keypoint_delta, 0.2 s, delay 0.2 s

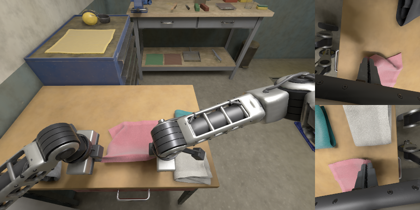R 21 469 184, -1 98 22, 2 22 -98, 3. L -200 468 177, 0 98 21, -2 -21 98, 3. Base. Head 0 49. Camera 1348, 0 75 66, 100 0 0

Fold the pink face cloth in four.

R504511497500507473500502482 L503512495496506475496501483 E499501
